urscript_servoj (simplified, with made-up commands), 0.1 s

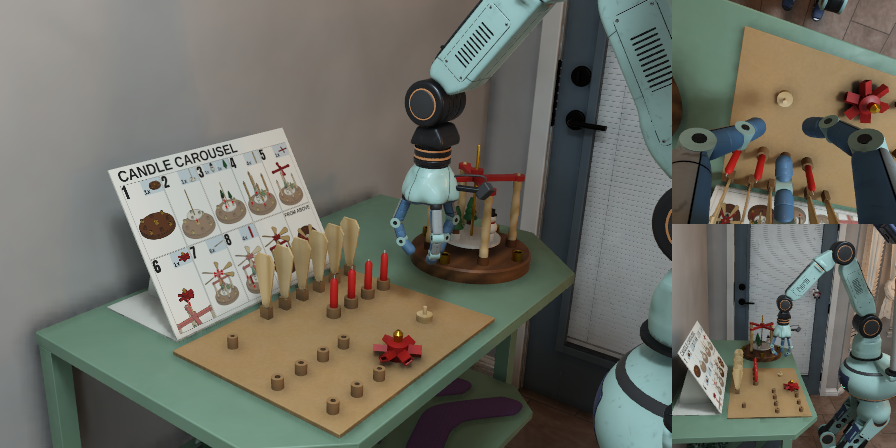R joints 2 14 119 0 39 -78, 397 -15 960, 0 -1 -100, 24 97 -1, 40, tips 0 -28 146, 25 14 146, -24 14 146. Torso joints 277. Base. Camera -200 1002 1436, 58 -74 -35, -79 -62 2
servoj([0.0338, 0.2504, 2.0732, -0.0033, 0.6864, -1.3589])
rq_move(183)
set_thumb([0.000, -0.028, 0.146])
set_index([0.025, 0.014, 0.146])
set_middle([-0.024, 0.014, 0.146])
set_torso([0.277])
set_base([0.000, 0.000, 0.0000])

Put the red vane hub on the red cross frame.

servoj([-0.1081, 0.2636, 2.1307, -0.0212, 0.6117, -1.2642])
rq_move(182)
